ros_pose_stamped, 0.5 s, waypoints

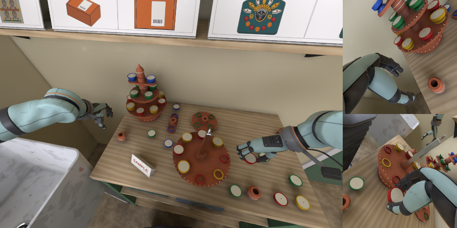R 382 -231 884, 0 -1 -100, 22 98 -1, 32, tips 13 17 104, 18 61 105, 3 62 105. L 512 286 884, 0 0 -100, -100 -1 0, 49, tips 13 -9 104, 18 -70 106, 3 -70 105. Base. Camera 191 5 1290, 67 5 -74, 6 -100 -1
right_pose: {position: {x: 0.3819, y: -0.2305, z: 0.8838}, orientation: {x: 0.108, y: 0.994, z: -0.004, w: 0.002}}
right_gripper: {position: 0.0317}
right_thumb: {thumb_x: 0.0128, thumb_y: 0.0172, thumb_z: 0.1042}
right_index: {index_x: 0.0177, index_y: 0.0610, index_z: 0.1049}
right_middle: {middle_x: 0.0033, middle_y: 0.0620, middle_z: 0.1047}
left_pose: {position: {x: 0.5124, y: 0.2860, z: 0.8841}, orientation: {x: -0.709, y: 0.705, z: 0.000, w: 0.002}}
left_gripper: {position: 0.0486}
left_thumb: {thumb_x: 0.0126, thumb_y: -0.0086, thumb_z: 0.1044}
left_index: {index_x: 0.0179, index_y: -0.0698, index_z: 0.1055}
left_middle: {middle_x: 0.0031, middle_y: -0.0698, middle_z: 0.1052}
base: {forward: 0.0000, left: 0.0000, turn_left: 0.000}

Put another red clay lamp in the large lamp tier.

right_pose: {position: {x: 0.3904, y: -0.1625, z: 0.8837}, orientation: {x: 0.092, y: 0.996, z: 0.000, w: -0.001}}
right_gripper: {position: 0.0181}
right_thumb: {thumb_x: 0.0139, thumb_y: 0.0289, thumb_z: 0.1016}
right_index: {index_x: 0.0174, index_y: 0.0537, index_z: 0.1034}
right_middle: {middle_x: 0.0034, middle_y: 0.0588, middle_z: 0.1038}
left_pose: {position: {x: 0.5127, y: 0.2867, z: 0.8838}, orientation: {x: -0.707, y: 0.708, z: 0.002, w: 0.002}}
left_gripper: {position: 0.0484}
left_thumb: {thumb_x: 0.0128, thumb_y: -0.0082, thumb_z: 0.1043}
left_index: {index_x: 0.0178, index_y: -0.0691, index_z: 0.1055}
left_middle: {middle_x: 0.0032, middle_y: -0.0692, middle_z: 0.1051}
base: {forward: 0.0005, left: 0.0005, turn_left: 0.001}
